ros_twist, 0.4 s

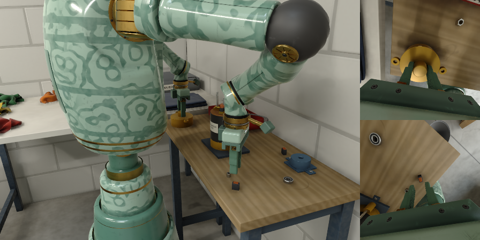R 275 -258 852, 0 -1 -100, -69 -72 1, 27. L 313 296 834, -1 0 -100, -3 -100 0, 34. Base. Camera -77 -857 1243, 29 89 -34, 94 -33 -4

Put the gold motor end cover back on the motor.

right_twist: {linear: {x: -0.005, y: -0.007, z: -0.023}, angular: {x: 0.00, y: -0.01, z: 0.04}}
right_gripper: {position: 0.027}
left_twist: {linear: {x: 0.000, y: 0.000, z: 0.000}, angular: {x: 0.00, y: 0.00, z: 0.00}}
left_gripper: {position: 0.023}
cmd_vel: {linear: {x: 0.000, y: 0.000}, angular: {z: 0.000}}
